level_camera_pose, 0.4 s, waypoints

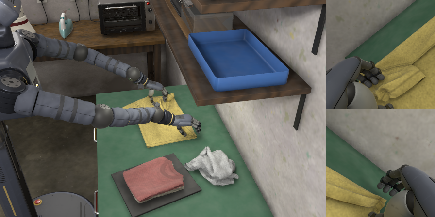R 113 1025 1308, 38 92 8, 90 -39 20, 47, tips 15 16 125, 21 78 125, 4 78 125, -13 78 122, -28 80 109. L -43 1028 1588, 13 99 3, -97 14 -21, 47, tips 15 -15 124, 21 -78 125, 4 -78 125, -13 -78 122, -28 -80 109. Base. Camera 1856, -1 56 83, 100 2 0
R528756577538592508590461520047t500500500i500500500m500500500r500500500l500500500 L489757647513599503403514479047t500500500i500500500m500500500r500500500l500500500 B500500500

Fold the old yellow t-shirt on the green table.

R514738572519598504596481521047t500499500m499500500 L481739645501600501402502479048t500500499m501500500r500499500l499501501
